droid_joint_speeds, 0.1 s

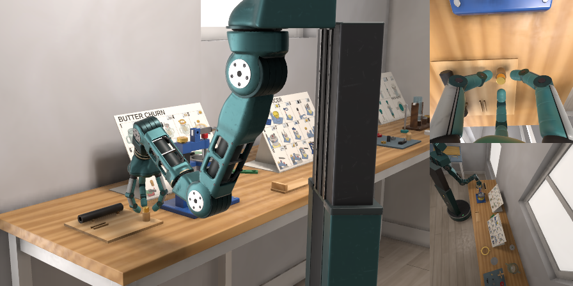R joints 46 19 109 -18 -92 -158, 354 -335 55, 0 0 -100, -25 97 0, 39, tips 0 -28 153, 24 14 153, -24 14 153. Torso joints 688. Base. Camera 215 1206 567, -4 -98 -21, -100 4 0

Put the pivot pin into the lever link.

[0.00, 0.00, 0.00, 0.00, 0.00, 0.00, 0.74, 0.000, 0.000, 0.000, 0.000, 0.000, 0.000, 0.000, 0.000, 0.000, 0.000, 0.000, 0.000, 0.00]
